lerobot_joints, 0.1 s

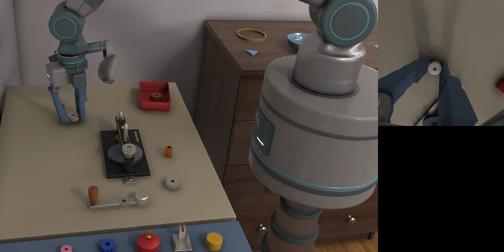R joints 6 55 89 -3 40 -118, 625 -69 18, -7 -3 -100, -91 -42 7, 27. Torso joints 257. Base. Camera 523 991 652, -15 -84 -52, -99 11 10
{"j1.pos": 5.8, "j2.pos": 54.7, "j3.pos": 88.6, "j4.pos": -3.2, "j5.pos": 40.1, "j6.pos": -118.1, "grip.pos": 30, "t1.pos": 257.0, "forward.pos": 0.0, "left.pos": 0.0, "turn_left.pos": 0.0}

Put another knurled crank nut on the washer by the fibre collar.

{"j1.pos": 5.6, "j2.pos": 52.2, "j3.pos": 90.5, "j4.pos": -3.3, "j5.pos": 40.7, "j6.pos": -119.8, "grip.pos": 21, "t1.pos": 257.1, "forward.pos": 0.0, "left.pos": 0.0, "turn_left.pos": 0.0}
